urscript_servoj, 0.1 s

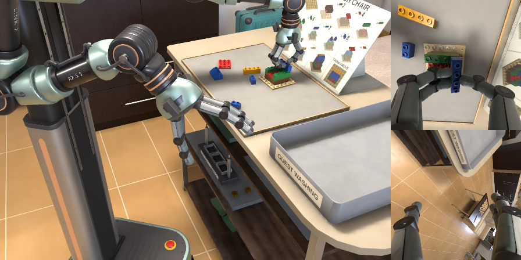R joints -23 1 139 0 -76 -4, 417 -242 243, 63 -1 -77, 77 9 63, 126, tips 0 -75 146, 12 74 147, -12 74 147. L joints 23 26 57 24 -82 -155, 509 465 67, 0 1 -100, 78 62 1, 11, tips 0 14 127, 12 -14 131, -12 -14 131. Torso joints 933. Base. Camera 551 -833 712, -23 78 -59, 96 26 -3
servoj([-0.4060, 0.0225, 2.4200, 0.0042, -1.3273, -0.0689]) # right
rq_move(0) # right
set_thumb([0.000, -0.075, 0.146]) # right
set_index([0.012, 0.074, 0.147]) # right
set_middle([-0.012, 0.074, 0.147]) # right
servoj([0.4033, 0.4526, 0.9889, 0.4139, -1.4383, -2.7109]) # left
rq_move(232) # left
set_thumb([0.000, 0.014, 0.127]) # left
set_index([0.012, -0.014, 0.131]) # left
set_middle([-0.012, -0.014, 0.131]) # left
set_torso([0.933])
set_base([0.000, 0.000, 0.0000])

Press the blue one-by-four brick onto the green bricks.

servoj([-0.4071, 0.0299, 2.4240, 0.0080, -1.3291, -0.0630]) # right
servoj([0.3876, 0.4532, 1.0171, 0.4194, -1.4571, -2.6994]) # left
rq_move(255) # left
set_thumb([0.000, 0.008, 0.126]) # left
set_index([0.012, -0.007, 0.128]) # left
set_middle([-0.012, -0.007, 0.128]) # left
set_base([0.000, 0.000, 0.0002])
